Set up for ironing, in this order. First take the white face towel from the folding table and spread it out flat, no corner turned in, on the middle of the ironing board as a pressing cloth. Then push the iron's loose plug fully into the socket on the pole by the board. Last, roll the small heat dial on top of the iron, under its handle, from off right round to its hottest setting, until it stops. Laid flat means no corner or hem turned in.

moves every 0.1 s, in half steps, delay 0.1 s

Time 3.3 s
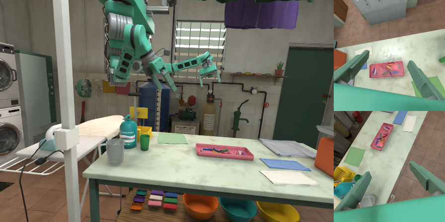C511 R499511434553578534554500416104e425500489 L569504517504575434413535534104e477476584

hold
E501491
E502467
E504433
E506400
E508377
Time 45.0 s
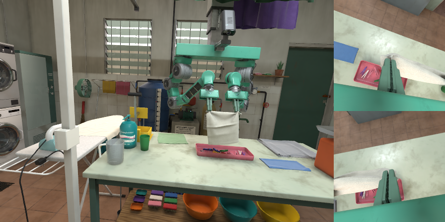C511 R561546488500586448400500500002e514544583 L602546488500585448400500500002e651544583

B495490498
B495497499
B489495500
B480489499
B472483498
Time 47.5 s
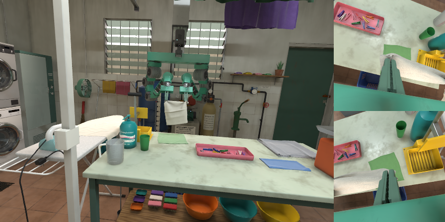C511 R496546590497586448400500505002e454544688 L538546588498585448400500505002e590544682

B490483497
B482470495
B475459492
B471451491
B469447490
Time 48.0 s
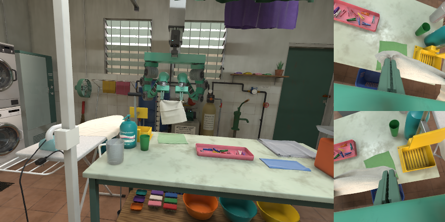C511 R485546597497586448400500506002e444544696 L526546595497585448400500506002e580544688

B469448491
B472454492
B477461493
B484472495
B492485497
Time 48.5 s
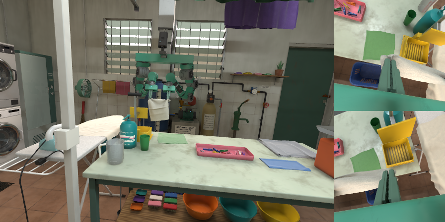C511 R458546615495586448400500509002e420544715 L499546612495585448400500509002e556544702

B498493498
B501490496
L500500498500502500500 B502478492
B503464488
L494500501 B503452485
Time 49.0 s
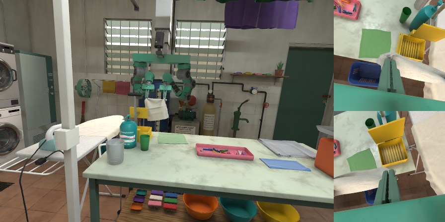C511 R449546618494585448401500511002e412544718 L491546614494585448401500511002e548544704

B503443482
B503438480
B504435479
B504432478
B504434479
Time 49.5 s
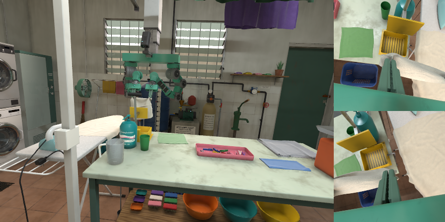C511 R410546623490585449402500518002e377544726 L450546615490585449402500519002e511544701

B503438480
B503443481
B503451484
B503461487
B502472491
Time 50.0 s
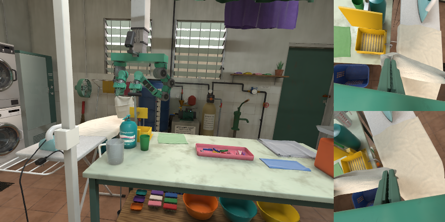C511 R377546629487585450403500524002e355544733 L417546619487585449403500525002e487544700

B501485495
hold
hold
hold
hold
